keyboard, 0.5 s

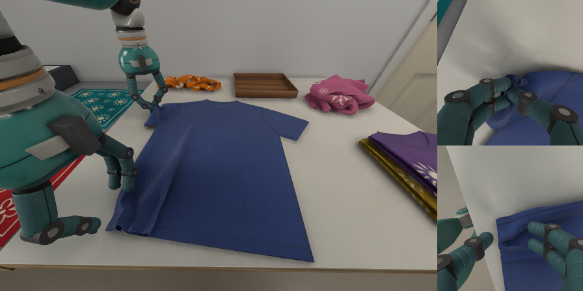R -153 197 107, 0 100 0, 16 0 99, 42, tips 0 -29 145, 12 29 146, -12 30 146. L -192 215 418, -2 100 1, 86 1 50, 0, tips 0 5 142, 12 -7 145, -12 -6 144. Base. Head 0 42. Camera 1049, 0 67 74, 100 0 0

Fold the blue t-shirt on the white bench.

R> a2 w1 q8 x1 index 0 -1 0 middle 0 1 1
